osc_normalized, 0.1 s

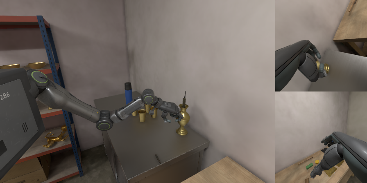R 607 -425 500, 61 44 -66, 76 -57 33, 114, tips 18 -13 147, 25 124 148, 5 125 149, -15 125 145, -33 123 122. L 802 332 163, 24 20 -95, -94 28 -18, 12, tips 21 -35 128, 21 -77 130, 7 -52 88, -12 -48 78, -25 -46 71. Camera 527 -390 653, 7 94 -34, 99 -10 -5

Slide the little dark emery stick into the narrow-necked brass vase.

[0.000, 0.000, 0.000, 0.000, 0.000, 0.000, -1.00, 0.000, 0.000, 0.000, 0.000, 0.000, 0.000, 0.000, 0.000, 0.000, 0.000, 0.000, 0.000, 0.000, 0.000, 0.000, -0.068, -0.052, -0.077, -0.101, 0.025, 0.050, 0.79, 0.000, 0.000, 0.000, 0.000, 0.000, 0.000, 0.000, 0.000, 0.000, 0.000, 0.000, 0.000, 0.000, 0.000, 0.000]
